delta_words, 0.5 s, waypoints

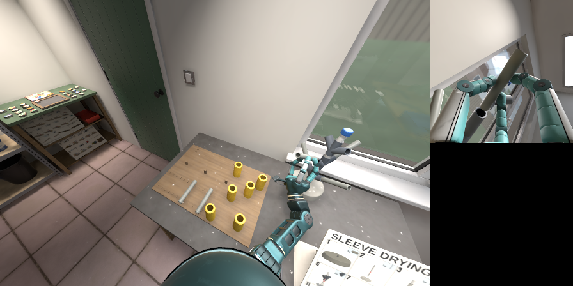R 385 458 389, 29 -81 50, 42 -36 -83, 31, tips 0 -19 154, 23 13 153, -23 13 153. Base. Head 8 43. Camera 731, 0 68 73, 100 0 0

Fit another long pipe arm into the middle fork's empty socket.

R right 4 down 3 tipleft 1 close 15t500521490i494496498m506497498 B500500500 E500500
